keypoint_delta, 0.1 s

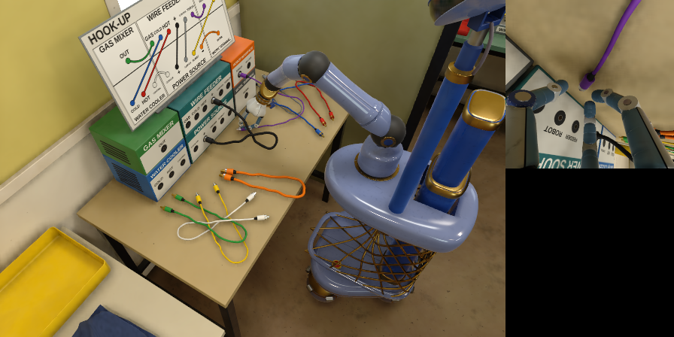R -79 1068 1151, -51 86 -5, 9 0 -100, 29, tips 0 -43 147, 10 6 146, -10 6 147. Base. Camera 1911, -3 76 64, 100 4 0

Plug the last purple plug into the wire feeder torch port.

R501524500499500491501501501t500500500i500500500m500500500 B500500500
